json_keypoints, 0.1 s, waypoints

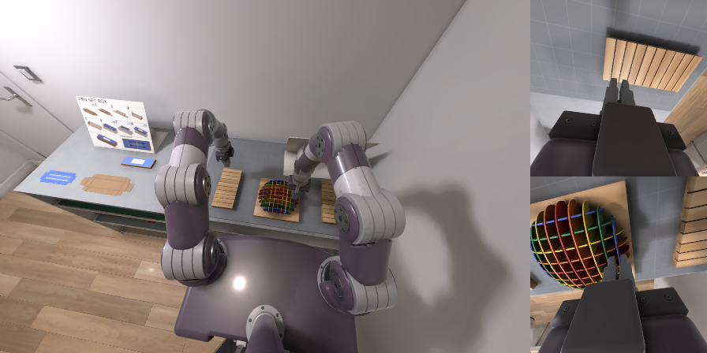R 427 -78 106, 0 0 -100, -1 -100 0, 9. L 536 286 136, 0 1 -100, -100 1 0, 8. Base. Camera 14 11 866, 54 8 -84, 15 -99 0
{"right": {"points": [426.8, -77.7, 225.8, 426.8, -63.7, 105.7, 426.4, -92.3, 105.8]}, "left": {"points": [535.0, 284.9, 255.8, 521.5, 286.3, 135.7, 549.6, 286.1, 135.8]}, "base": [0.0, 0.0, 0.000]}

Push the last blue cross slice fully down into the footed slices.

{"right": {"points": [427.4, -89.9, 227.8, 426.5, -75.5, 107.7, 426.1, -104.8, 107.8]}, "left": {"points": [535.6, 285.5, 255.9, 520.6, 286.3, 135.9, 549.7, 286.1, 135.8]}, "base": [0.0, 0.2, 0.000]}
